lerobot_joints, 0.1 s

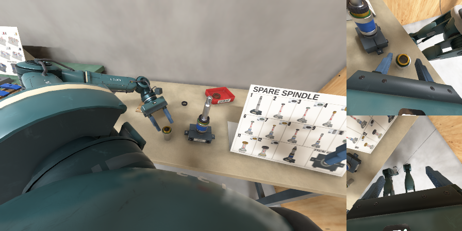R joints 110 44 -88 113 -70 98 -109, 387 -155 275, 0 0 -100, 0 -100 0, 110. L joints 96 97 -120 110 -43 69 -102, 291 327 93, -5 -78 -62, -100 7 -1, 61. Torso joints 334. Base. Head 46 46. Camera 85 58 503, 48 50 -72, 72 -69 0
{"right_j1.pos": 110.3, "right_j2.pos": 43.7, "right_j3.pos": -88.4, "right_j4.pos": 113.0, "right_j5.pos": -70.2, "right_j6.pos": 98.3, "right_j7.pos": -108.9, "right_grip.pos": 100, "left_j1.pos": 96.2, "left_j2.pos": 97.4, "left_j3.pos": -119.6, "left_j4.pos": 109.6, "left_j5.pos": -43.2, "left_j6.pos": 68.9, "left_j7.pos": -102.1, "left_grip.pos": 55, "t1.pos": 333.7, "forward.pos": 0.0, "left.pos": 0.0, "turn_left.pos": 0.0, "pan.pos": 46.1, "tilt.pos": 46.0}

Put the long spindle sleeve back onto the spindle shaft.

{"right_j1.pos": 110.3, "right_j2.pos": 43.7, "right_j3.pos": -88.4, "right_j4.pos": 113.0, "right_j5.pos": -70.2, "right_j6.pos": 98.3, "right_j7.pos": -108.9, "right_grip.pos": 100, "left_j1.pos": 92.7, "left_j2.pos": 93.8, "left_j3.pos": -123.4, "left_j4.pos": 107.3, "left_j5.pos": -41.1, "left_j6.pos": 63.3, "left_j7.pos": -107.8, "left_grip.pos": 55, "t1.pos": 333.7, "forward.pos": 0.1, "left.pos": 0.1, "turn_left.pos": 0.0, "pan.pos": 46.0, "tilt.pos": 46.0}
